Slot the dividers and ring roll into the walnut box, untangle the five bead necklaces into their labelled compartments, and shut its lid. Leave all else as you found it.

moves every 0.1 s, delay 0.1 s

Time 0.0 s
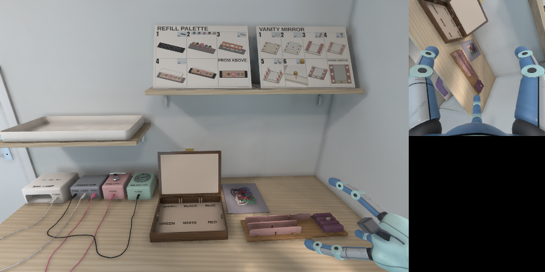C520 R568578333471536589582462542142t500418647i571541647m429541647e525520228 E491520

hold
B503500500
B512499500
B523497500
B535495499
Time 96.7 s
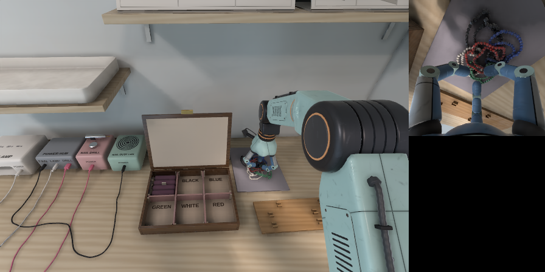C539 R551646381500600500597500523028t500478632i520511633m481511632e549544304 E492540

R499510500500490500500
R499512500500494500500
R500511499
R500508500
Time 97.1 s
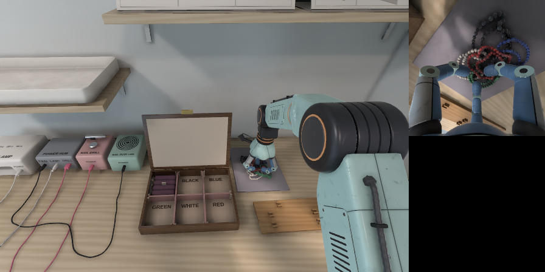C539 R550650381500600500593500537028t500478632i520511633m481511632e549546305 E492540

R500504500
hold
hold
Rt500505500i495497500m504498500
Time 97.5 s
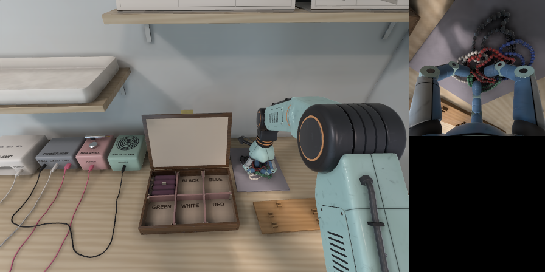C539 R550652381500600500593500537028t500478632i520511633m481511632e549546306 E492540

hold
Rt500505500m504498500
Rt500504500i495497500m504498500
Rt500503500i495497500m504498500
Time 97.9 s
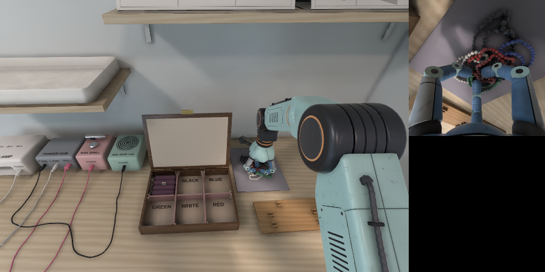C539 R550652381500600500593500537019t500483632i515509633m485509632e549546306 E492539

Rt500503500i495497500m504498500
Rt500504500i495497500m504497500
Rt500505500i495497499m504497500
Rt500505500i495497499m504497500
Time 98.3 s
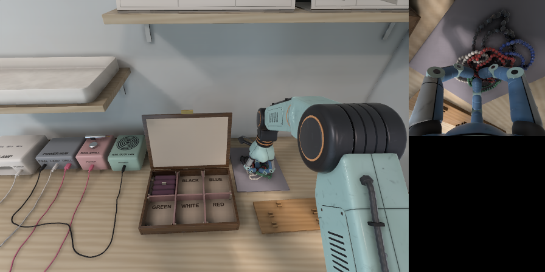C539 R550652381500600500593500537010t500486633i510506634m489506633e549546306 E492539

Rt500500499i496498499m505497500
Ri498499498m505497499
Rt500503498i496498497m503498498
Rt500506497i493496494m505497495
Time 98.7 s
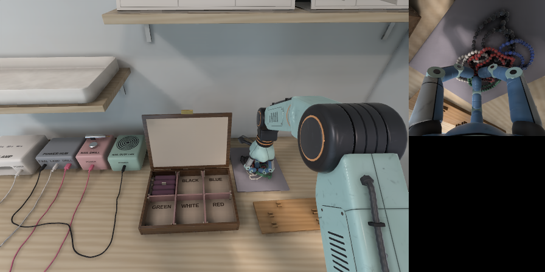C539 R551651381500600500593500537008t500486633i511505635m491505634e549546306 E492539

R500502500t500508496i490495492m507496493
Rt500507496i489495492m508496493
Rm506497496
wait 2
R500492500501500500500
